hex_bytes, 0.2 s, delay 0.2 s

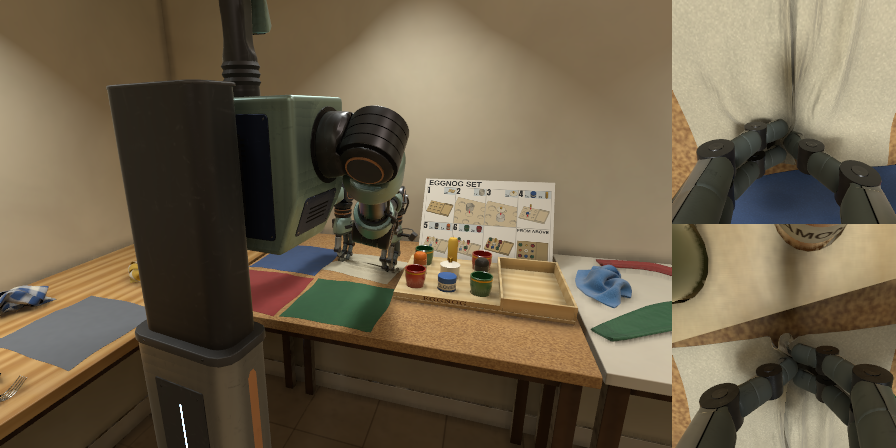R 172 492 1188, 0 100 0, -55 0 -84, 0, tips 0 2 143, 12 14 146, -12 14 145. L 16 492 1292, 0 100 0, -55 0 -84, 0, tips 0 9 146, 12 -5 148, -12 -5 146. Base. Camera 510, -1 28 96, 100 2 0

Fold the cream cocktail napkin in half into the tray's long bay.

7FF8027C6800800800FFE8008008008008008008008008007FF8057BD800800800FEE800800800800800800800800800800800800
